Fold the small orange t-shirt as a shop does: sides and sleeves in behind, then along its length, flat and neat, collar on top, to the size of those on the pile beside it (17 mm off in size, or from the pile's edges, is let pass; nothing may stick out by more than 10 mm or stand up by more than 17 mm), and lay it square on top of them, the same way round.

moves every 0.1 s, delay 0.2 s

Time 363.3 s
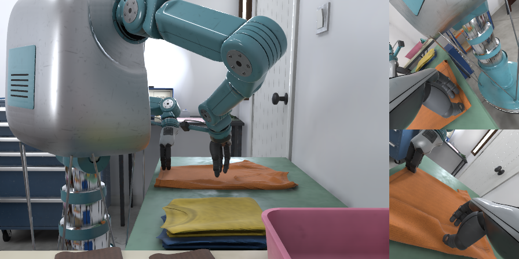C509 R522564494500600500538500592035t515522624i521572625m504572625e529485407 L476574539500600500495500600022t515472624i522435626m504434626e412514584

R511489524500513500500t500498500i500502500m500502500 Lt500500501
R514490530500513500500
R515491534500513500500t500498500i500501500 Lm499500500
R515491536500513500500i500501500m500501500
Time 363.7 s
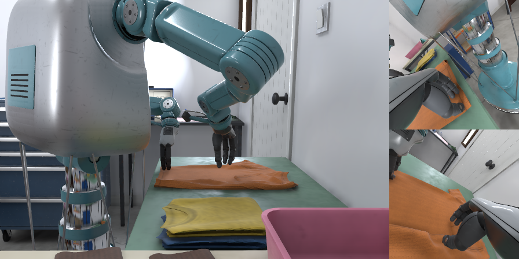C509 R526559504500600500555500584038t515520624i521574625m504574625e528496413 L476574539500600500495500600022t515472625i522434625m504434626e412514584

R515492537500513499500t500498500i500501500m500501500 Li499499500
R515493538500513499500i500501500
R515495537500513500500t500498500i500502500m500502500e499522545
R513496535500512500500i500501500
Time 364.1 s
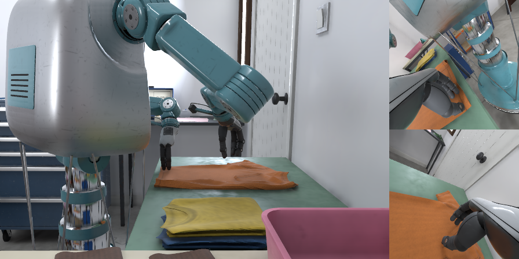C509 R532556518500600500569500573041t515519624i521575625m504575625e527511430 L476574539500600500495500600022t515472625i521434625m503434625e412514584

R511497533500512499500 Lm501500500
R510500530500511499500
R509503527501510500500 Li501500500
R508505526501508500500 Lm500499500
